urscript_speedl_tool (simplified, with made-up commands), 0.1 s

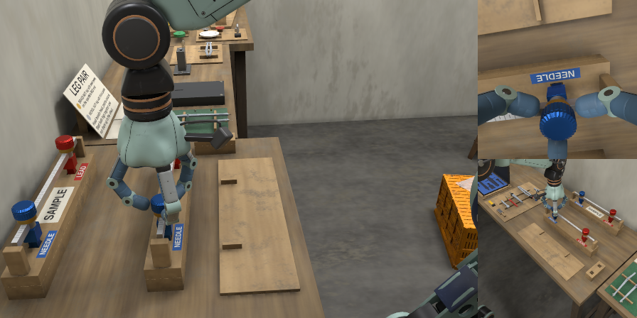R -118 383 525, 0 100 1, -59 1 -81, 35, tips 0 -26 133, 22 13 132, -22 13 133. Camera 477, -2 50 86, 100 3 0

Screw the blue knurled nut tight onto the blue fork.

speedl(in_tool([0.000, 0.000, 0.000, 0.00, 0.04, -1.99]), a=5)
rq_move(195)
set_thumb([0.000, 0.025, 0.000])
set_index([-0.017, -0.009, 0.005])
set_middle([0.021, -0.016, -0.001])
